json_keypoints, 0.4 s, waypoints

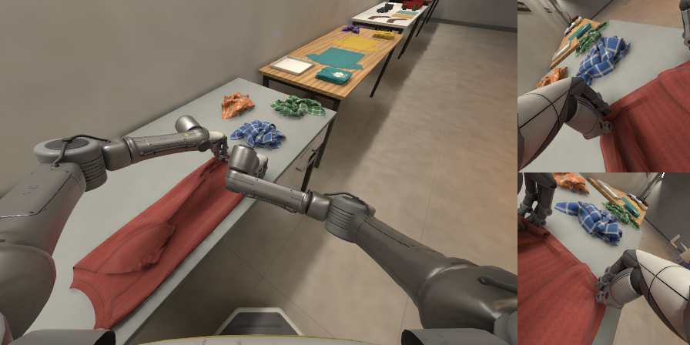R 662 14 822, 1 0 -100, 88 -47 0, 3, tips 16 37 136, 26 56 136, 7 57 137, -11 53 132. L 790 174 820, 0 0 -100, -81 58 0, 10, tips 16 -35 135, 25 -60 136, 7 -61 136, -11 -57 132. Base. Head 0 49. Camera 134 1 1445, 66 0 -75, 0 -100 0
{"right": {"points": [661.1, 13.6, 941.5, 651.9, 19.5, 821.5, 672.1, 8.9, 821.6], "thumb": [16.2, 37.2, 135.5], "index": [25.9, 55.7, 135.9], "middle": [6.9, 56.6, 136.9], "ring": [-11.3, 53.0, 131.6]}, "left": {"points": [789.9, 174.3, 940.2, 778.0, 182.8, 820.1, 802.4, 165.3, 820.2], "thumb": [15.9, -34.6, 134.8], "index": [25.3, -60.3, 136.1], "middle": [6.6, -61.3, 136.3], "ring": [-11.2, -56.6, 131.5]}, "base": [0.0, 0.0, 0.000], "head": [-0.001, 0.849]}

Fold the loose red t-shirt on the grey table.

{"right": {"points": [660.4, 14.3, 938.5, 652.1, 19.6, 818.5, 669.8, 10.2, 818.6], "thumb": [20.4, 68.3, 123.1], "index": [21.6, 39.7, 129.7], "middle": [5.8, 47.2, 132.0], "ring": [-11.3, 50.9, 130.8]}, "left": {"points": [787.5, 175.7, 937.1, 779.4, 181.1, 817.1, 795.7, 169.5, 817.1], "thumb": [16.9, -37.9, 134.0], "index": [24.5, -52.0, 135.1], "middle": [6.7, -57.3, 135.5], "ring": [-11.2, -51.6, 131.5]}, "base": [-0.1, 0.0, 0.000], "head": [0.000, 0.849]}
